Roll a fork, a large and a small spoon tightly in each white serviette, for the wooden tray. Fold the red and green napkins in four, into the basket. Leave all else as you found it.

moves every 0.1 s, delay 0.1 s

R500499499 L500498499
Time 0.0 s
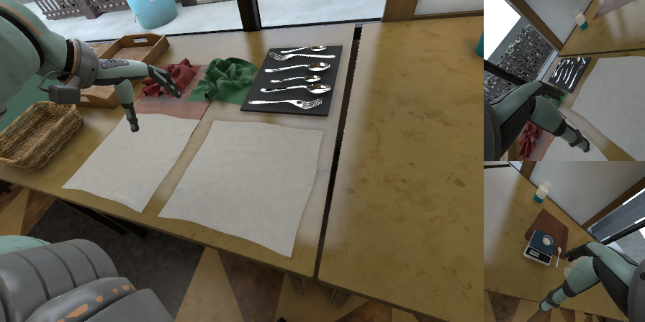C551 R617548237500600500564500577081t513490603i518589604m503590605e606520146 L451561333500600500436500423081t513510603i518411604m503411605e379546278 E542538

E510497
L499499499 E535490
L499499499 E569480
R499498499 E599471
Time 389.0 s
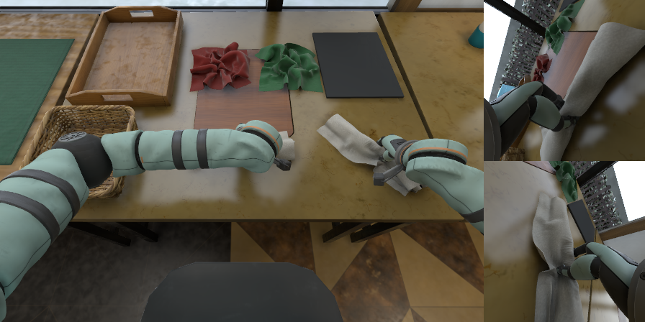C562 R595632321526597501499500600000t517546602i517563604m503543606e629590238 L503631327474597499502500400002t512474605i519461604m503458606e440586294 E500552

hold
R500497499
hold
R499497499t497504498i500499500
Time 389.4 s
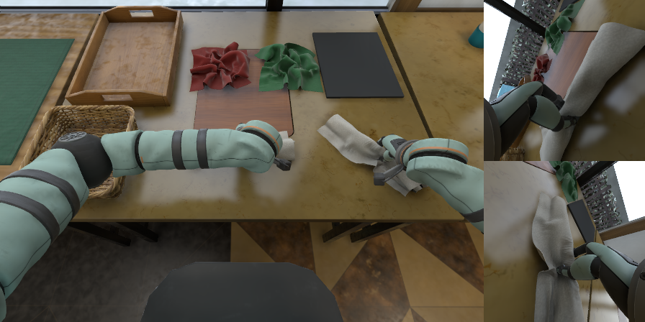C562 R595632321526597500499500600000t517545603i517562604m503542606e629589238 L503631327474597499502500400002t512474605i519461604m503458606e440586294 E500552

Rt497501500i501501501m501495498
Rt497500500i501502501
hold
Rt497502499i500499500m500494498
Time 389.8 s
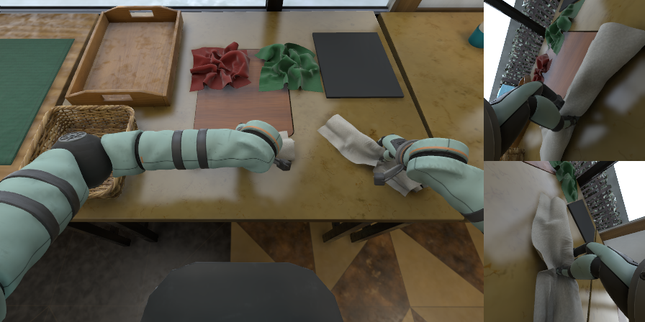C562 R595632321526597500499500600000t517544603i518564605m503542606e629589238 L503631327474597499502500400002t512474605i519461604m503458606e440586294 E500552

hold
hold
Rt497503499i500498500
hold
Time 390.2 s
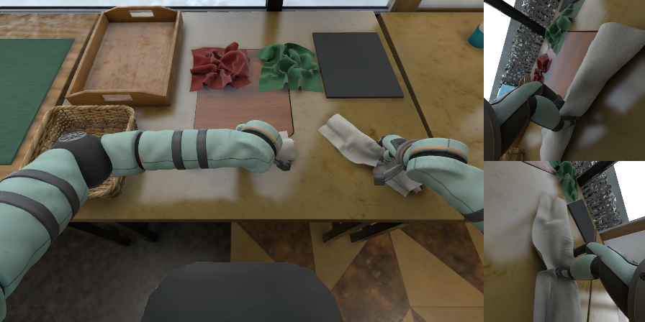C562 R595632321526597500499500600000t516543603i517563605m502541607e629589238 L503631327474597499502500400002t512474605i519461604m503458606e440586294 E500552

hold
hold
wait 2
R499497499
hold
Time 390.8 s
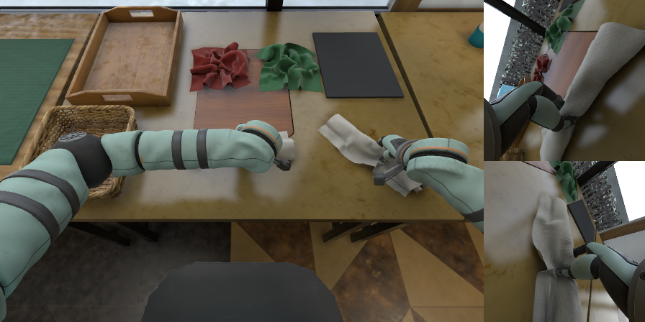C562 R595632321526597500499500600000t516543604i517562605m502541607e629589238 L503631327474597499502500400002t512474605i519461604m503458606e440586294 E500552

hold
hold
hold
R499496499 L499497499
R499495499 L499495499
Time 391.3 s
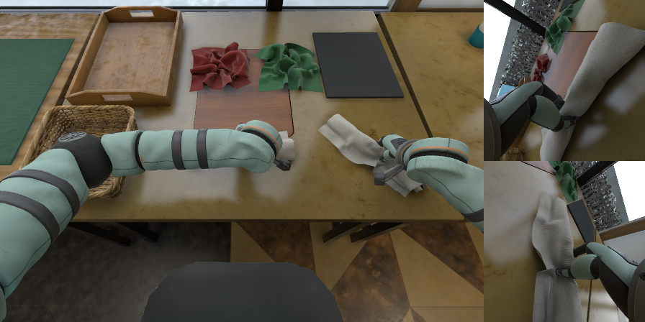C562 R595631321526597500499500600000t516543604i517562605m502541607e629589238 L503631327474597499502500400002t512474605i519461604m503458606e440586294 E500552

R499494499 L499494499
R499493499 L499493499
R499492499 L499492499
R500491499t498505498i500498499m501495497 L499491499
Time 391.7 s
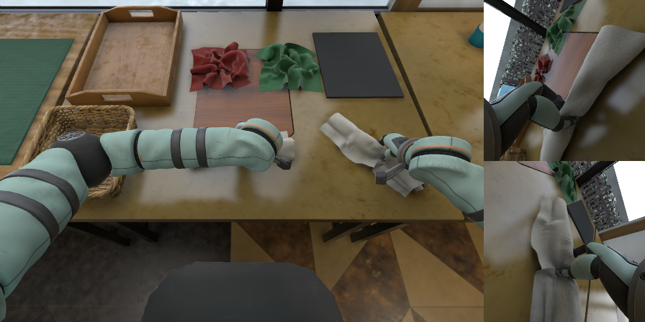C563 R595630321526597500499500600000t516543604i517562605m502541607e629588238 L503629327474597499502500400002t512474605i519461604m503459606e440585294 E500552

R500491499t498506498i500497500m501494497 L500491499t502488497i498506497
R499491499t498507497 L500491498t502486496i498507497m501505498
R499491499t498508497i500496500 L499492498t502485496i498508497
R499491499t498509496i500495499m502493497 L499492499t502484495i499508496
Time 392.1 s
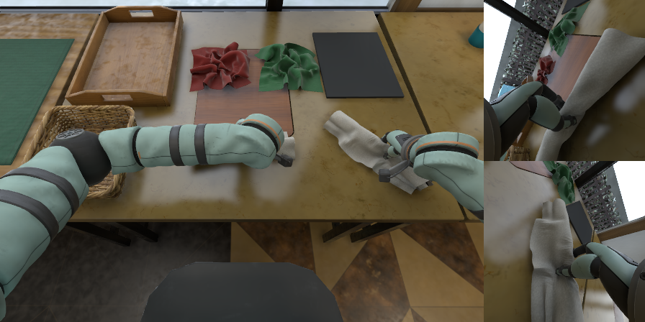C563 R595627321526597500499500600000t516544603i517562605m502540606e630587239 L503626327474597499501500400002t512474605i518461604m504459605e440585295 E500552

R499491499t498510496 L499491499
R499492499 L499491499i498509496m500505497
Rm501493496
R499497499
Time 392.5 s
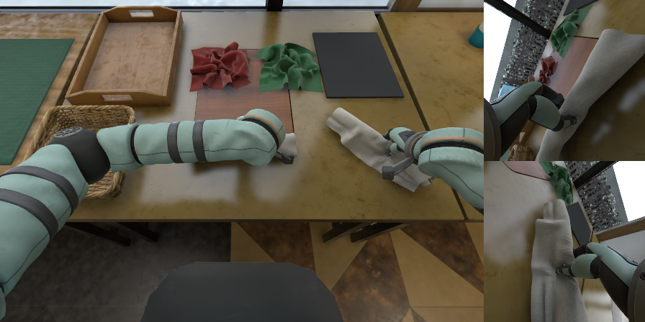C563 R595624321526597500499500600000t517545603i517560605m504541607e630586239 L503623327474597500502500400001t512474605i520461604m504459606e440584295 E500552

hold
hold
hold
hold
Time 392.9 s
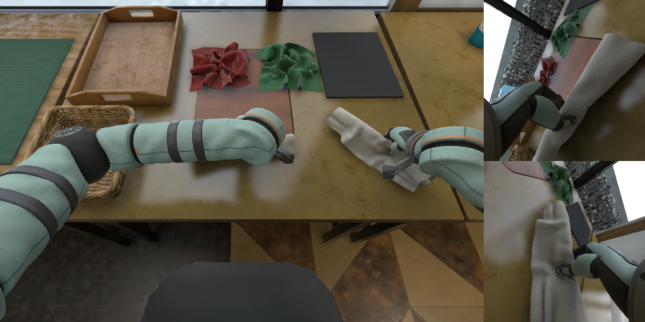C563 R595624321526597500499500600000t518545603i517560605m504541607e630586239 L503623327474597499502500400002t512474605i519461605m504459606e440584295 E500552

hold
hold
hold
hold
hold
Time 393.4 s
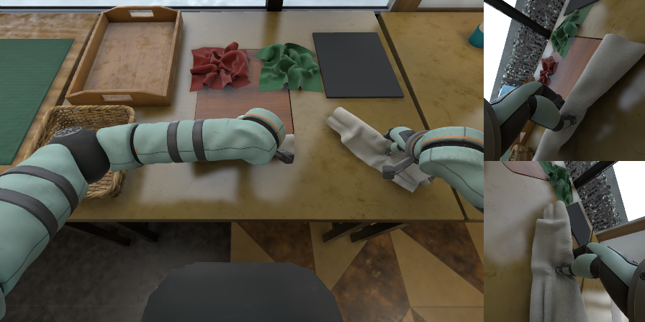C563 R595624321526597500499500600000t518545603i517560605m504541607e630586239 L503623327474597499502500400002t512474605i519461605m504459606e440584295 E500552

hold
hold
hold
hold
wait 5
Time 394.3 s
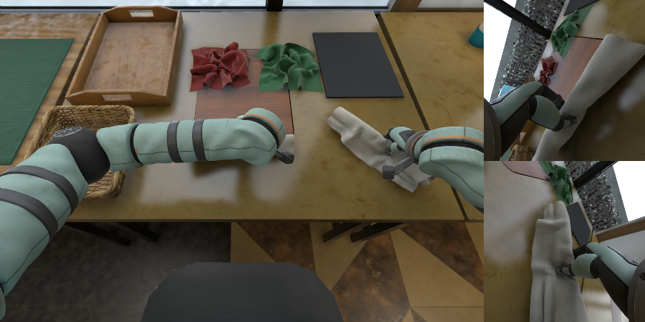C563 R595624321526597500499500600000t518545603i517560605m504541607e630586239 L503623327474597499502500400002t512474605i519461605m504459605e440584295 E500552

hold
hold
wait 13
R499493499 L499493499
R499488499 L499488499e500493503
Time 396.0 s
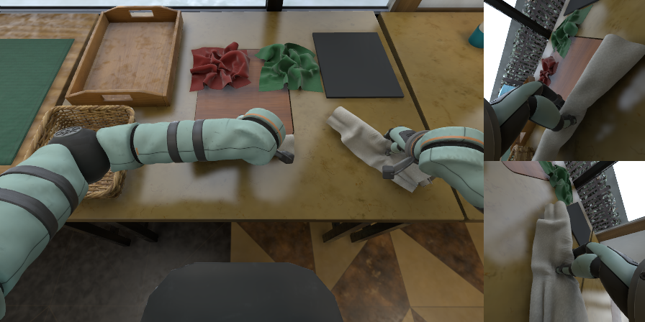C563 R595623321526597500499500600000t518545603i517560605m504541607e631586239 L503622327474597499501500400002t512474605i519461605m504459605e440584295 E500552

R499487499 L499487499e500492504
R499487499 L500487499
R499487499 L500487499
R500486500 L499487499
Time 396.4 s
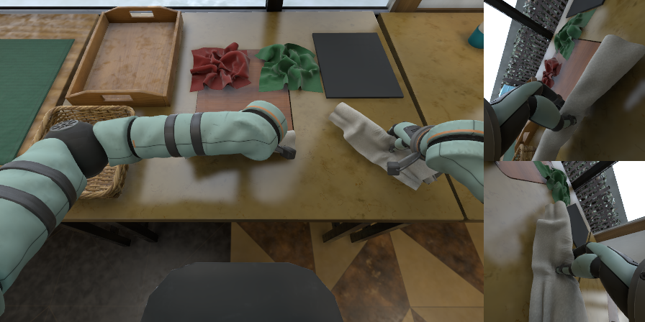C562 R595618321526597500499500600000t518545603i517560605m504541607e632584241 L503618327474597499502500400002t512474605i519461605m504459605e440581297 E500552

R500487499 L499487498
R499487499 L499487498
R499487499 L499487499
R499488499 L499488499e500488505
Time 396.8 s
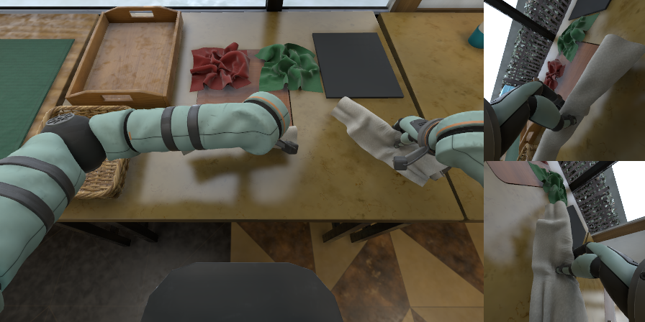C562 R595613321526597500499500600000t518545603i517560605m504541607e633581242 L503613327474597499501500400002t512474605i519461605m504459605e440578298 E500552

R499492499 L499492499e499490504
R499495499 Le500497502
hold
hold
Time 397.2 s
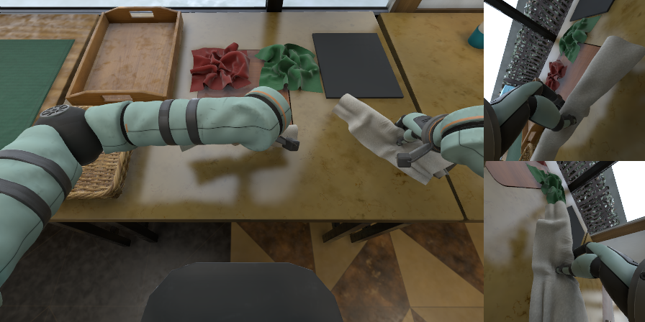C562 R595612321526597500499500600000t518545603i517560605m504541607e633580243 L503611327474597499501500400001t512474605i519461605m504459605e440576300 E500552

hold
hold
hold
hold
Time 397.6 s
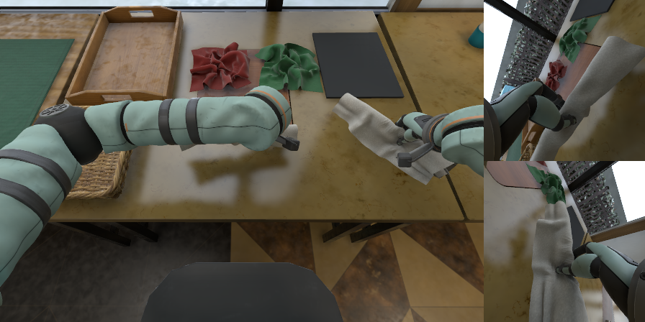C562 R595612321526597500499500600000t518545603i517560605m504541607e633580243 L503611327474597499502500400001t512474605i519461605m504459605e440576300 E500552

hold
R499498499
hold
hold
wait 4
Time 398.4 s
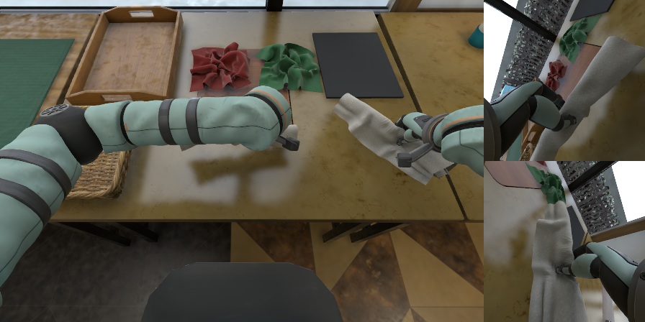C562 R595612321526597500499500600000t518545603i517560605m504541607e633580242 L503611327474597499502500400001t512474605i519461605m504459605e440576300 E500552

hold
hold
hold
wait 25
R496495503500501500500 L497493503500503500500
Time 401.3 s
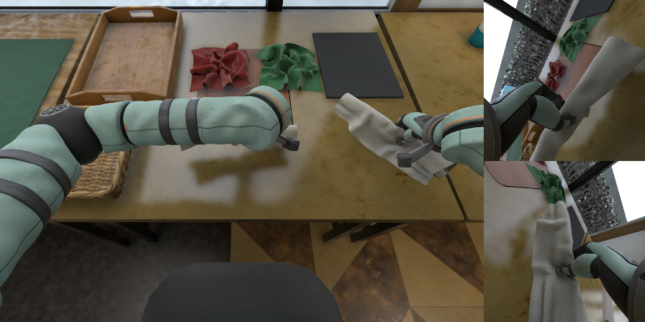C562 R595612321526597500499500600000t518545603i517560605m504541607e633580242 L503611327474597499502500400001t512474605i519461605m504459605e440576300 E500552

R493491508 L495488508500506500500
R492490510500502500500 L494486510500507499500
R492490510 L494486510500507499500
R492490509500501500500 L494486509501507500500
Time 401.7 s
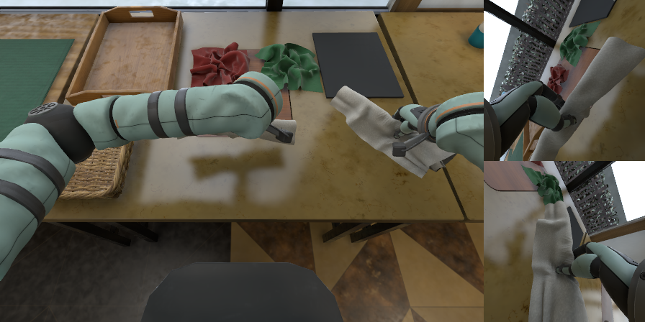C563 R592609325526597499501500600000t518545603i517560605m504541607e631581249 L501607332475597502492500400001t512474605i519461605m504459605e436574300 E500552

R492490508500502500500 L494487509501507500500
R492491508 L494487509500507500500
R492491510501502500500 L494487510500507500500
R489491513 L492488512500509500500
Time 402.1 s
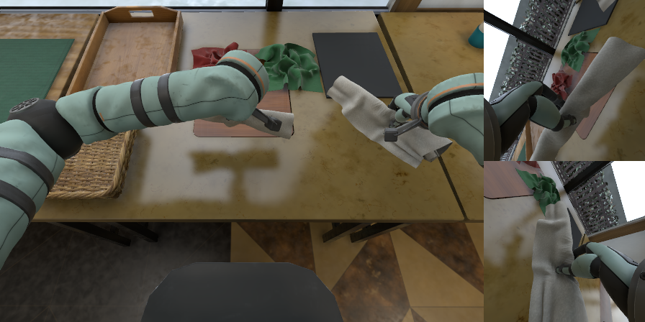C562 R589606330525597499504500600000t518545603i517560605m504541607e629581256 L499602337474597505481500402001t512474605i519461605m504459605e432572300 E500552

R486492516500502499500 L490491514500511500500
R484493518500503499500 L488493515500512499500
R484493518500503500500 L488493516501513499500
R485493517500502500500 L489492515501513500500
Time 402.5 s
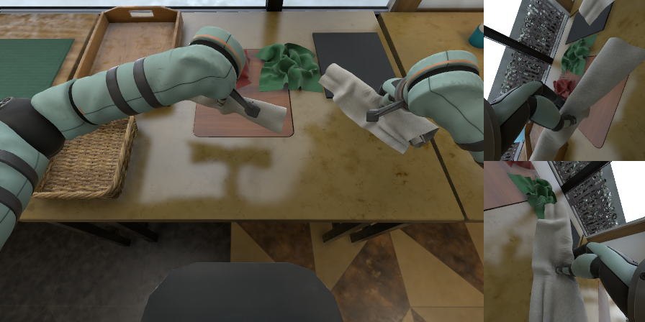C563 R583603338526597498508500600000t518545603i517560605m504541607e622582267 L494599344476597510464500407001t512474605i519461605m504459605e425571298 E500552

R486493517501502500500 L489492515500512500500
R486494517501503500500 L488493515500512500500
R485494518500503500500 L489493515500513500500
R485493518500503500500 L489492515500513500500
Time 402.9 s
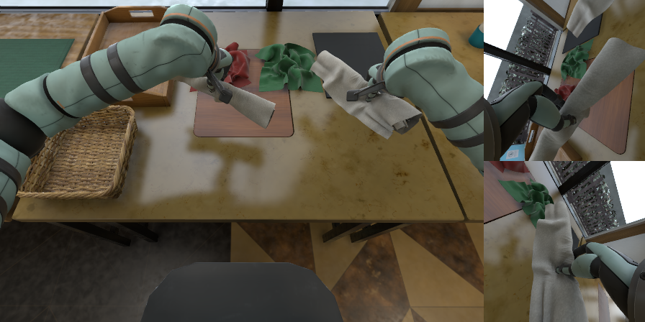C563 R577602346526597496512500599000t518545603i517560605m504541607e615582276 L490596351478597514447500416001t512474605i519461605m504459605e420569297 E500552

R485493517501502500500 L488492515500512499500
R485493517501502500500 L488492515500512499500
R486494516500502500500 L490493514501512500500
R492495509 L494494508501507500500
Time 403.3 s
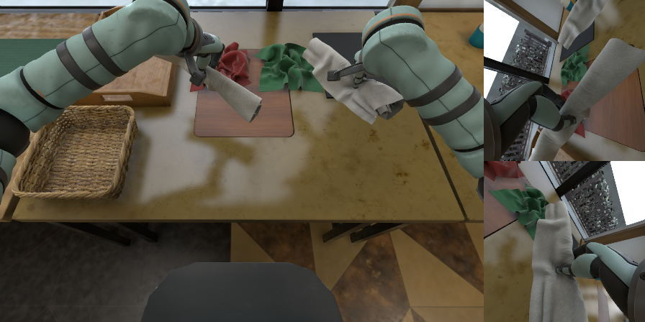C563 R571600354526597495516501599000t518545603i517560605m504541607e607581284 L485594358481597518432500427001t512473605i519461605m504459605e416567296 E500552

R497497502 L498497501
R500498498501500500500
R500498498
hold
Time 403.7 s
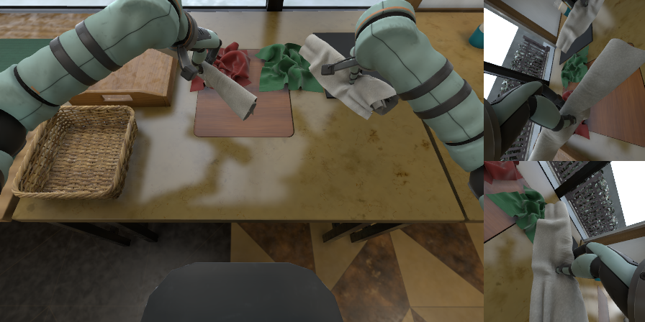C563 R570599355526597496516500599000t518545603i517560605m504541607e606581285 L485593359482597518431501428001t512473605i519461605m504459605e416567296 E500552

hold
hold
hold
R500497498 L500499498
